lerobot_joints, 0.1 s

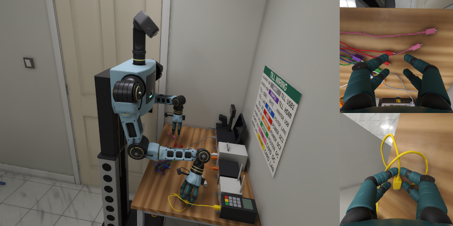R joints 3 -4 -6 88 -32 -109 -102, 362 -285 32, -25 -49 -84, -28 86 -42, 0, tips 19 -3 128, 19 12 130, -19 20 131, -19 -20 131. L joints -31 31 -9 139 21 -100 -61, 244 234 98, 0 0 -100, 0 100 0, 31, tips 18 23 131, 19 -24 131, -19 -23 131, -19 23 131. Torso joints 870. Base. Camera 364 -1015 798, -13 90 -41, 98 17 6
{"right_j1.pos": 3.1, "right_j2.pos": -3.8, "right_j3.pos": -6.4, "right_j4.pos": 88.1, "right_j5.pos": -32.3, "right_j6.pos": -108.8, "right_j7.pos": -101.8, "right_grip.pos": 0, "right_thumb_x.pos": 18.9, "right_thumb_y.pos": -2.7, "right_thumb_z.pos": 128.4, "right_index_x.pos": 18.6, "right_index_y.pos": 12.4, "right_index_z.pos": 129.8, "right_middle_x.pos": -18.6, "right_middle_y.pos": 19.8, "right_middle_z.pos": 131.0, "right_ring_x.pos": -18.6, "right_ring_y.pos": -20.2, "right_ring_z.pos": 131.2, "left_j1.pos": -31.0, "left_j2.pos": 30.5, "left_j3.pos": -9.1, "left_j4.pos": 139.3, "left_j5.pos": 20.7, "left_j6.pos": -100.4, "left_j7.pos": -61.2, "left_grip.pos": 27, "left_thumb_x.pos": 18.3, "left_thumb_y.pos": 23.1, "left_thumb_z.pos": 131.4, "left_index_x.pos": 18.6, "left_index_y.pos": -23.7, "left_index_z.pos": 131.0, "left_middle_x.pos": -18.6, "left_middle_y.pos": -23.2, "left_middle_z.pos": 131.1, "left_ring_x.pos": -18.6, "left_ring_y.pos": 23.5, "left_ring_z.pos": 131.0, "t1.pos": 869.8, "forward.pos": 0.0, "left.pos": 0.0, "turn_left.pos": 0.0}

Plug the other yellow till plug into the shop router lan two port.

{"right_j1.pos": 2.6, "right_j2.pos": -3.7, "right_j3.pos": -6.3, "right_j4.pos": 88.1, "right_j5.pos": -32.2, "right_j6.pos": -108.3, "right_j7.pos": -101.6, "right_grip.pos": 0, "right_thumb_x.pos": 18.9, "right_thumb_y.pos": -0.5, "right_thumb_z.pos": 127.5, "right_index_x.pos": 18.6, "right_index_y.pos": 6.6, "right_index_z.pos": 127.6, "right_middle_x.pos": -18.6, "right_middle_y.pos": 20.0, "right_middle_z.pos": 131.1, "right_ring_x.pos": -18.6, "right_ring_y.pos": -20.2, "right_ring_z.pos": 131.2, "left_j1.pos": -31.0, "left_j2.pos": 30.5, "left_j3.pos": -9.1, "left_j4.pos": 139.3, "left_j5.pos": 20.6, "left_j6.pos": -100.4, "left_j7.pos": -61.1, "left_grip.pos": 27, "left_thumb_x.pos": 18.1, "left_thumb_y.pos": 22.9, "left_thumb_z.pos": 130.7, "left_index_x.pos": 18.6, "left_index_y.pos": -24.0, "left_index_z.pos": 131.3, "left_middle_x.pos": -18.6, "left_middle_y.pos": -23.1, "left_middle_z.pos": 131.7, "left_ring_x.pos": -18.6, "left_ring_y.pos": 23.6, "left_ring_z.pos": 130.9, "t1.pos": 869.8, "forward.pos": 0.1, "left.pos": 0.0, "turn_left.pos": 0.0}
